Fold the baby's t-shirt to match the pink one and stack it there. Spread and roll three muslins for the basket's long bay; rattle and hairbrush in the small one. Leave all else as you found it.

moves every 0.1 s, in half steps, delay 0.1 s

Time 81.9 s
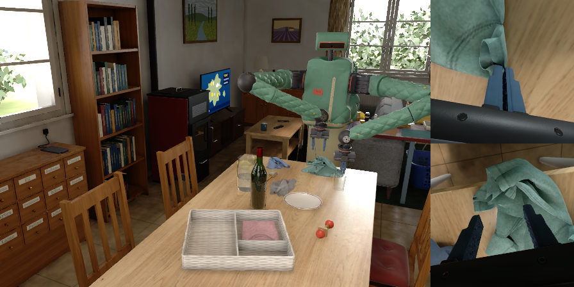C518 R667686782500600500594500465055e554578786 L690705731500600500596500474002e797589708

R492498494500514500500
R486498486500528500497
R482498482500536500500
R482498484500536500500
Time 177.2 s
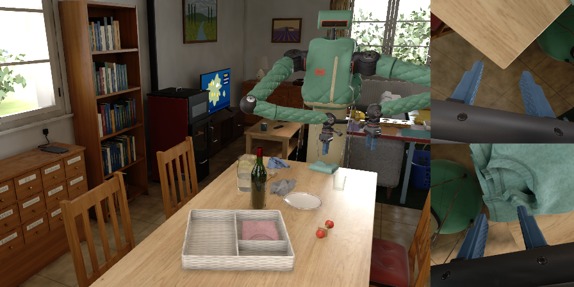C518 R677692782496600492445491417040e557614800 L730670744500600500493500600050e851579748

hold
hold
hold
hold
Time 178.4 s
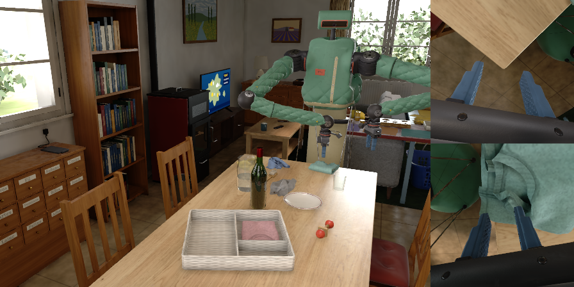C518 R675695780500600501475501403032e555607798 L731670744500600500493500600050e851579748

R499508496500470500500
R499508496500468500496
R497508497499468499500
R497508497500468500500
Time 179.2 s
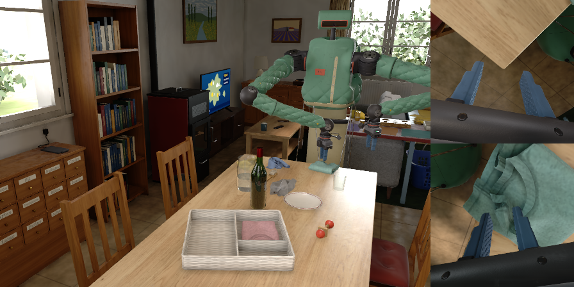C518 R674699776500600500522500403028e558600791 L731670744500600500493500600050e851579748

R499518504
R499518504
R499518501
R499516501
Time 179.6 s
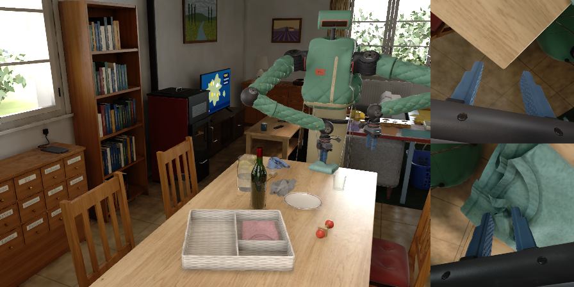C518 R674703777500600500524500403025e558601791 L731670744500600500493500600050e851579748

R499510501
hold
hold
R500496503499500499497
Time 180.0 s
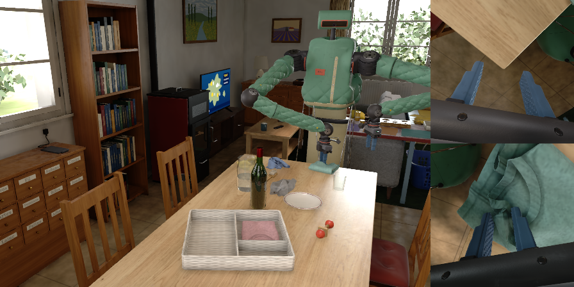C518 R674706776500600500523500403025e559603792 L731670744500600500493500600050e851579748

hold
R500498503500500500500
R500498503500500500497
hold
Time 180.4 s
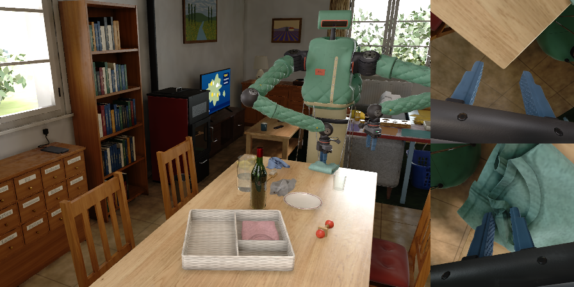C518 R674706777500600500523500403022e559603792 L731670744500600500493500600050e851579748

hold
R500498503500500500497
hold
R499498501500500500497
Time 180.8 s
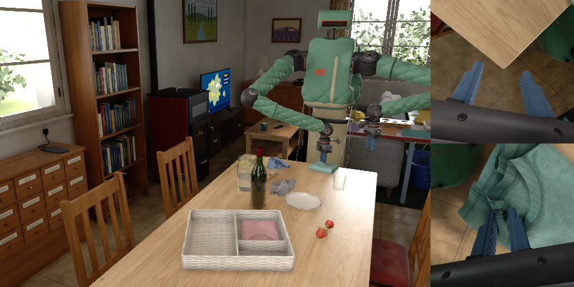C518 R674706777500600500523500403016e559603792 L731670744500600500493500600050e851579748

hold
hold
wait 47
R500498503500500500496
hold
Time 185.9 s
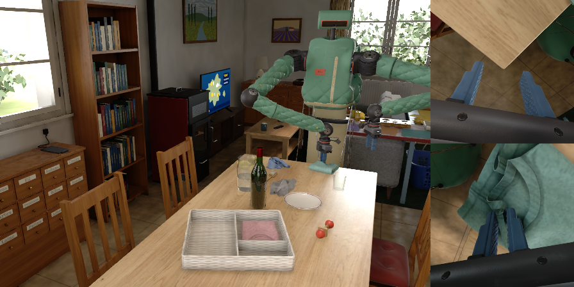C518 R674706776500600500523500403013e559603792 L731670744500600500493500600050e851579748

hold
hold
R500498503500500500497
hold
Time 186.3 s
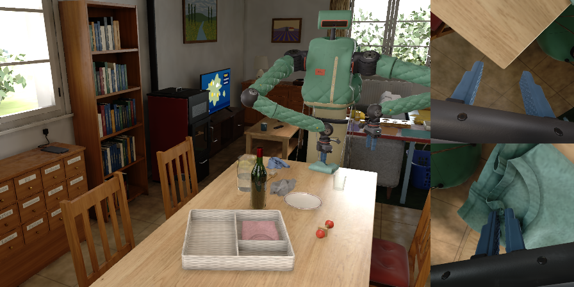C518 R674706776500600500523500403009e559603792 L731670744500600500493500600050e851579748

hold
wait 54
R497494508500486500500
R494490514500472500500
R494488517500468500500
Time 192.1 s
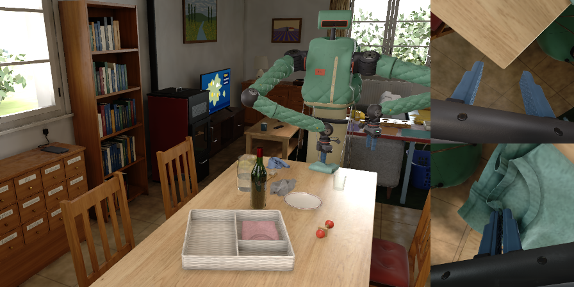C518 R674705777500600500527500404004e559602791 L731670744500600500493500600050e851579748

R493490518500468500500
R493490518500466500500e503468483
R494488517500468500500
R497492520500470500500
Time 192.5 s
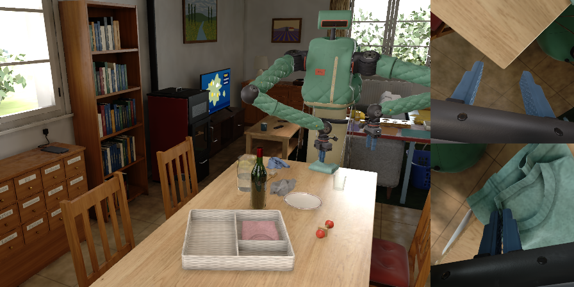C518 R673704780500600500547500412004e559596789 L731670744500600500493500600050e851579748

R497496520500468500500
R497500520500468500500
R499500521500470500500
R497500523500468500500
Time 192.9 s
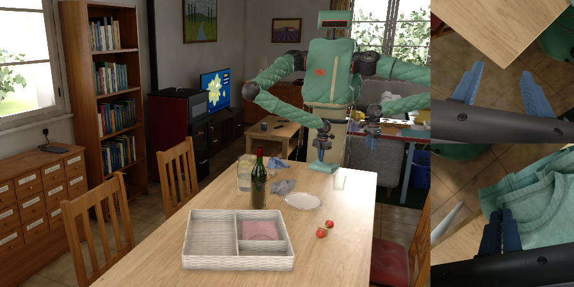C518 R672703784500600500569500427004e560592786 L731670744500600500493500600050e851579748

R497500520500470500500
R499502516500476500500
R501504513500482500500
R503504511500484500500
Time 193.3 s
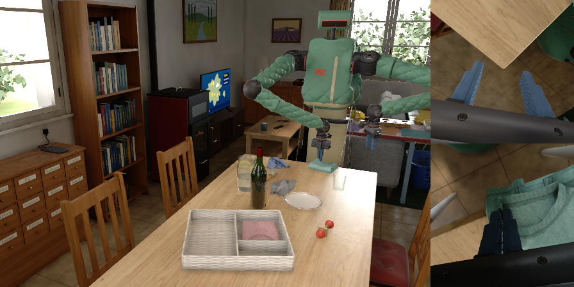C518 R672703787500600500581500442004e562589784 L731670744500600500493500600050e851579748

R501506510500484500500
R500506511500484500500
R500504511500486500500e500510503
R501502507500492500500e496514507
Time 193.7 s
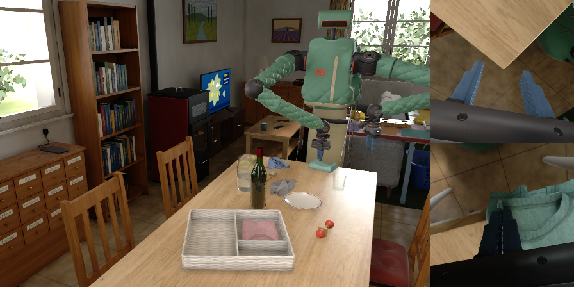C518 R672705789500600500589500454004e564588782 L731670744500600500493500600050e851579748

hold
hold
hold
hold
